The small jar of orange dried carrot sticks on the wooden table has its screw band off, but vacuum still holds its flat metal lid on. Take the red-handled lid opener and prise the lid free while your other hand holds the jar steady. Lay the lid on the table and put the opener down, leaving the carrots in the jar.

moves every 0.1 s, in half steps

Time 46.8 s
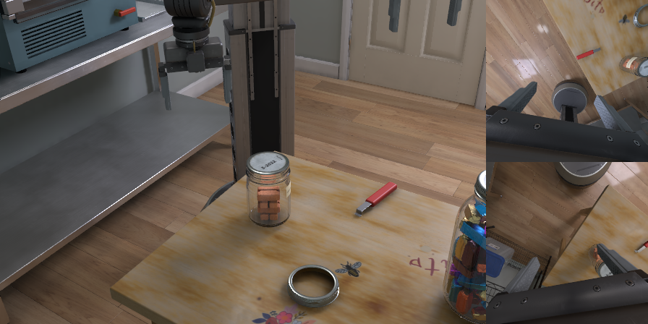C531 R475623512500600500598500518110e426534543 L587591521500600500402500482110e613510577

L500500500500500500460
R499508494496488497500 L497508495498504501460
R499520485495470494500 L492522484497508504460
R500530478488446490500 L487538475496514505460
R502536474484428486500 L482550469494518505463
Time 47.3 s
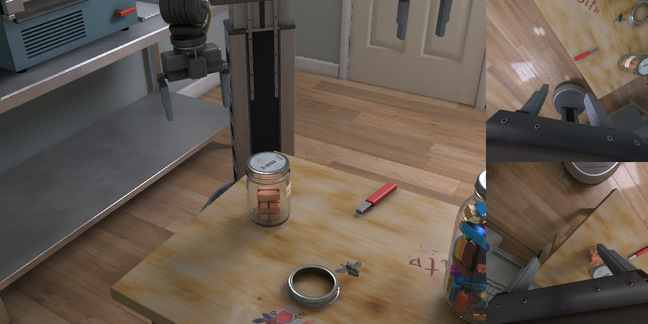C531 R475627509505600495591497542110e424536543 L586596518498600498401498488061e613513575

R504534478477418487500e461516511 L482556469492520506500
R504530482473416487500 L481558472492520506500
R507522487470416491500 L483556475491520505500
R506520490469418492500 L484554477491522505500
R506518490466418495500 L482556478491522505500
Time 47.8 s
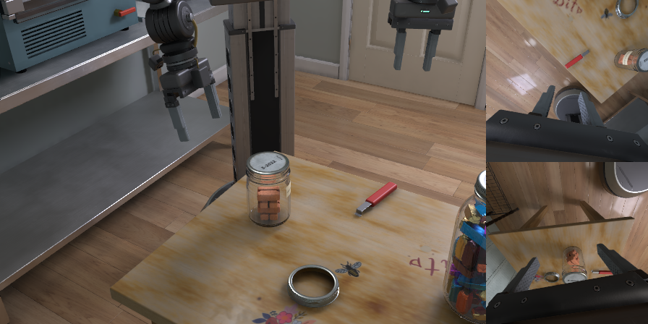C531 R477634505522596482542507591110e414541546 L581610511493599493400493507046e613522571

R507518492462418497500e464514517 L482556478491522505500
R508516494460418501500 L482556478489520506500e503532489
R509514495458422502500 L483552480489520506500
R509512495454422503500e456540520 L485554483489520506500
R509512495453424504500e456550520 L484552481489522506500
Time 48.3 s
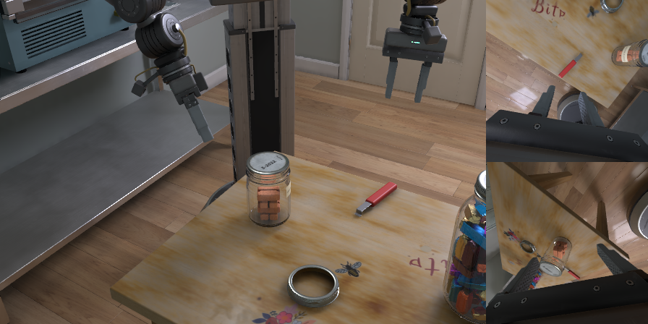C531 R479637503538588470477540589110e405546550 L577623506487598487404490525046e614531568

R509512495450426508500e463542519 L485554483490522503500
R512510496446428510500e471532517 L484554481490522503500
R512512498443430512500e472528519 L485556485488520504500
R512508498441434512500e470538520 L486552482488520504500e508552494
R512508498440436515500e471546522 L485552485488520504500e508552494
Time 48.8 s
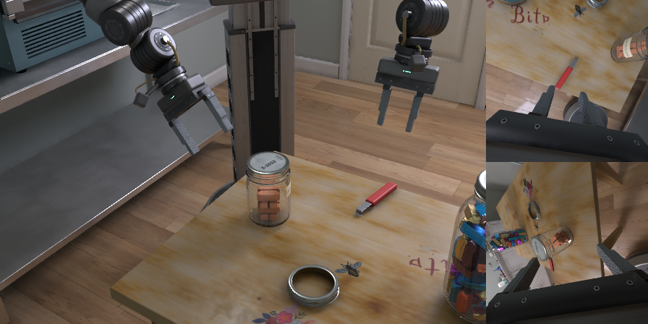C531 R482640502552575459433566535110e397555554 L573636501481596481410491543046e614541565

R512508498439438516500e476544519 L485552485488520504500e503548494
R514508497435440518500 L485552485488520502500e499546494
R514508497434442521500 L485552485488520502500e497542495
R518508495431446522500 L485552488488520502500e500546496
R518508495429448523500e491552514 L486552487488520502500e501552497
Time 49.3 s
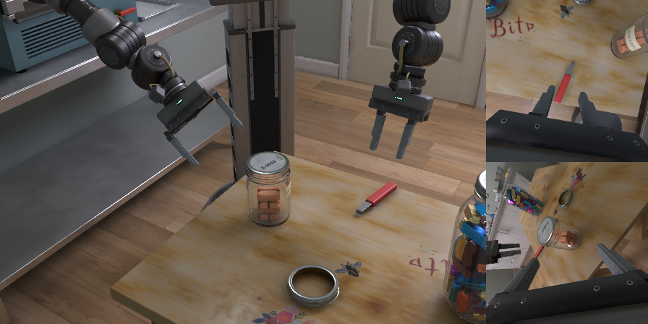C531 R485642501563559449423552464110e394564557 L569649498475594475419494558046e614552564

R521508493427452524500 L487552489488520502500
R522510491428454526500 L487552489487520500500
R525508487431460524500 L488546490487518500500
R525510487441470521500 L494540492489514501500
R523510488458480515500 L497530495494510501500
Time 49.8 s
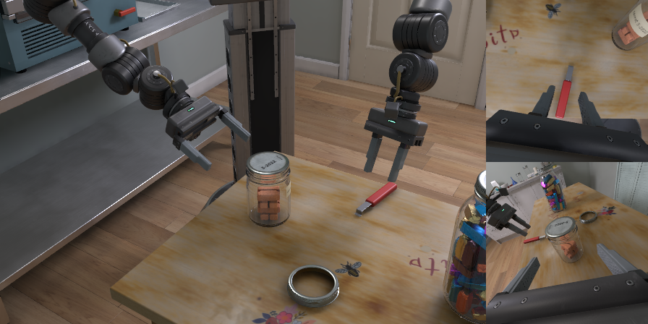C531 R491644498571542444436505423110e396575558 L567661495471591471429500570046e613564563

R521510489 L498520496
R513508491 L497512499
hold
R502500499500500500500
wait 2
R517510489 L498508501498500501500
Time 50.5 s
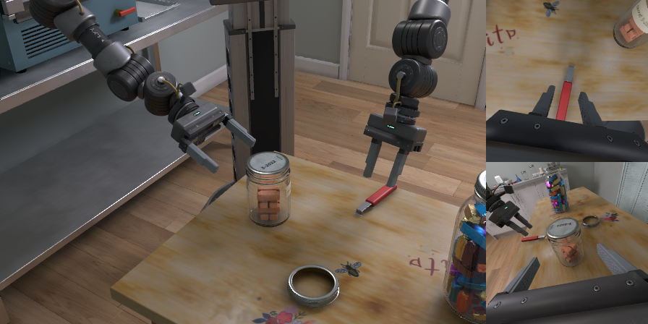C531 R493646497572541443438500422110e399578556 L567663495470591470430500571046e612566563

R534520478 L498518501
R551530467 L498528501
R554530461 L500530500
R554530461 L498532501
R552530462e563526474 L498530501
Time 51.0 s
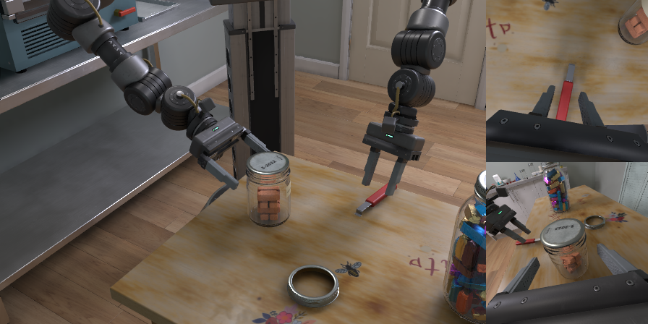C531 R504652489572541444438500421110e411584550 L566669495470590470430500571046e611571564

R547526464e561520475 L498528501
R540522468498500501500 L500522500
R527514479 L500516500
R516510487 L500508500
L500502500
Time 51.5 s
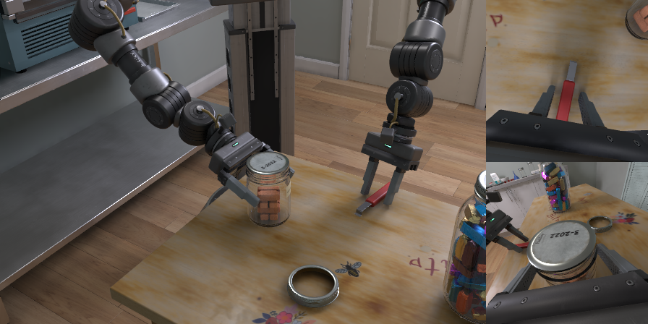C531 R513657483572541443438500421110e422588546 L566674495470590470430500571046e609575564

R502500499
hold
R502498499500500500466 L500500500500500500460
L500500500500500500460
L501498502500500500460
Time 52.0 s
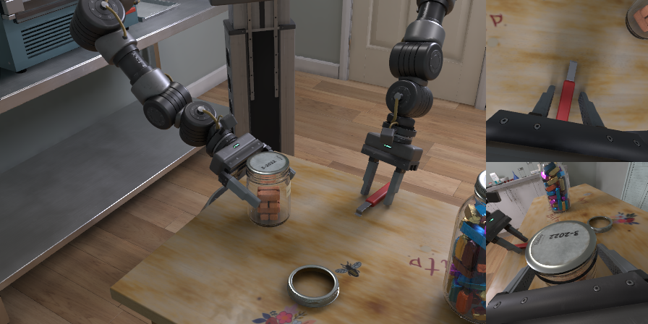C531 R513657482572541443438500421107e422588546 L566674495470590470430500571045e609575564

L501498502500500500460
L500498500500500500470
L500500500
hold
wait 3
L495478498500502500500
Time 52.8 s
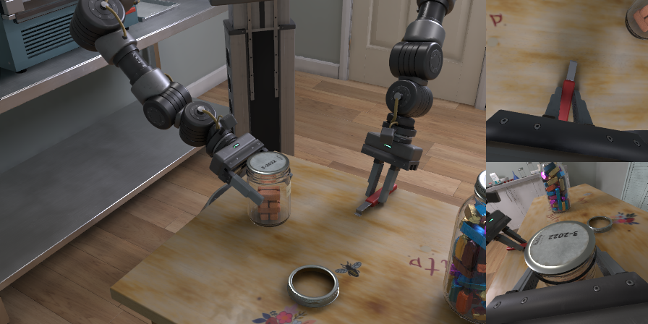C531 R513657482572541443438500421088e422588546 L566674495470590470430500571021e609575564

L487454497500506500500
L475426495500516500500
L464416496500528500500
L453412493500538500500
L444416491500546500500
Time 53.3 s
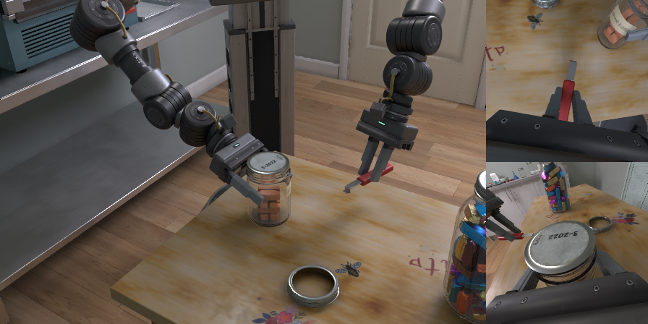C531 R513657482572540443438500421088e422588546 L560658494465590475443501582021e608564562

L434424489500550500500
L429432489500550500500
L431448493500542500500
L441466495500532500500
L457482495500518500500
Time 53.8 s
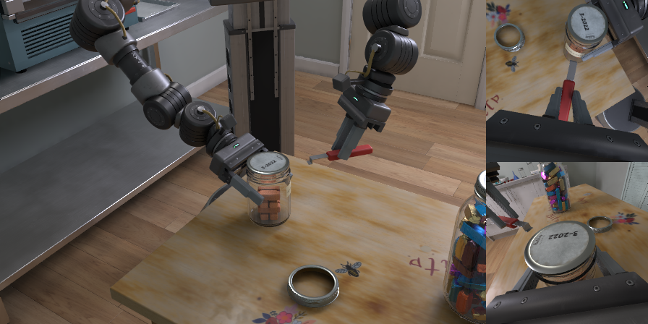C531 R513657482572540443438500421088e422588546 L544643492459590489476500597021e591557559

L470492495500508500500
L483498498
L491498500
hold
hold
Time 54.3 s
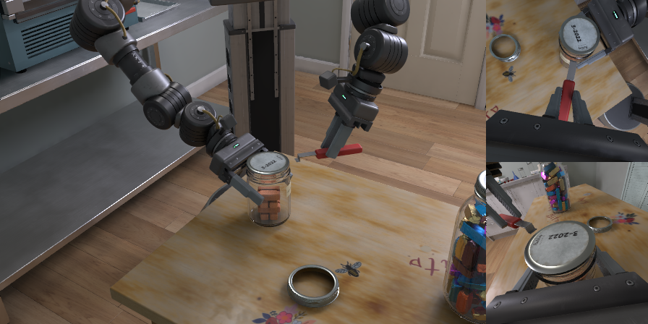C531 R513657482572540443438500421088e422588546 L539642491458590491480500598021e586557558

L500500500
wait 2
L498500501
L495500503
L490500503
L488500499
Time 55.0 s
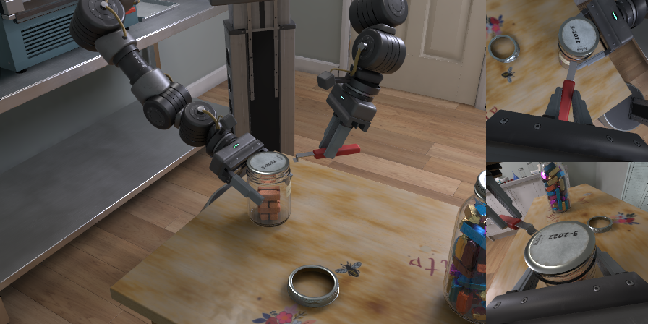C531 R513657482572540443438500421088e422588546 L538642491458590491480500598021e586557558

L487498497
L490498498
L493498499
L493500499
L493500499
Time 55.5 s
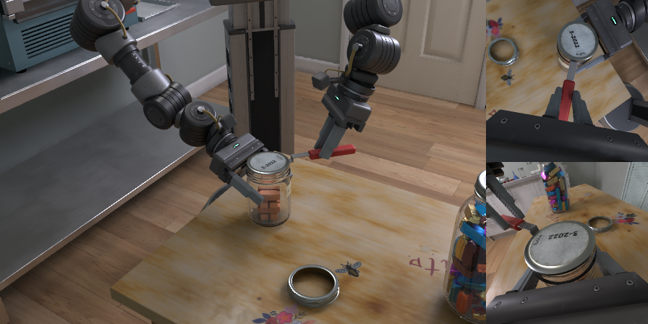C531 R513657482572541443438500421088e422588546 L536642491458590491480500598021e583558558

L493500499
L493498499
L500500500
hold
hold
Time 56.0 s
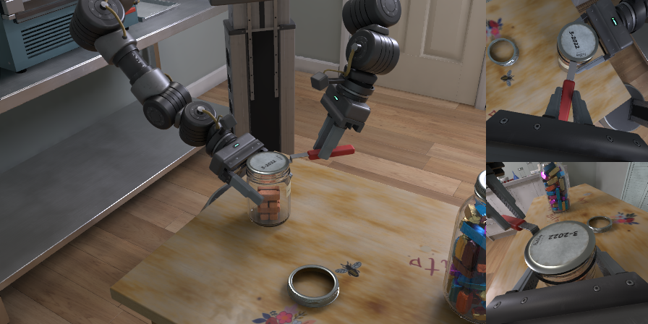C531 R513657482572541443438500421088e422588546 L535642491458590491480500598021e582558558

hold
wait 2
L498500501486500498500
L496500502472500494500
L495498503462500492500
L495498503460502492500
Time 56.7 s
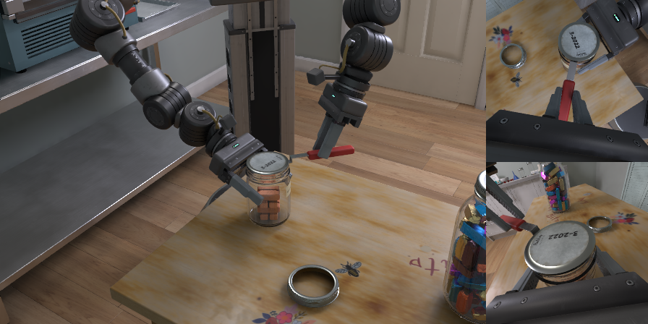C531 R513657482572541443438500421088e422588546 L535642491462589477480516597021e590555559

L496500502461502493500
L497500504462502492500
L497500504475502495500
hold
hold
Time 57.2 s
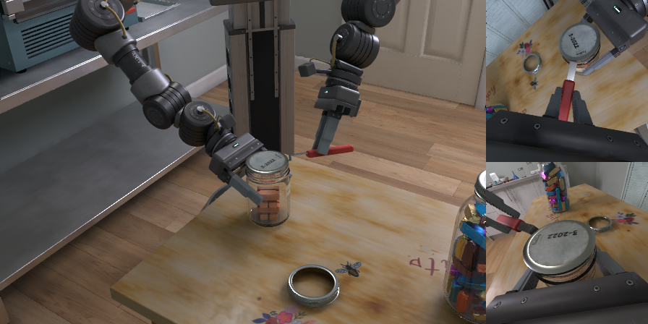C531 R513657482572541443438500421088e422588546 L535642491466583456482540590021e598553560

hold
L512502501513500504500
L525502505526500507500
L543508514528500506500
R502500499500500500520 L546516528523500506500e525496505
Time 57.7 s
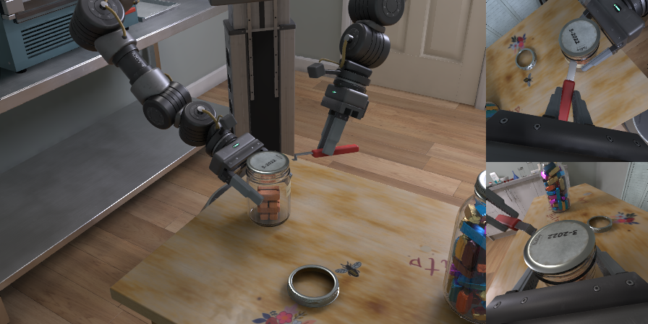C531 R513657482572541444438500421088e422588546 L539643492463587466481528594021e600553560

L533536546525498505500e524508503
L515556560531498507500
L495576564532498506500
R498498501 L487584557530500505500
R496478502501500502500 L484578540520500503500
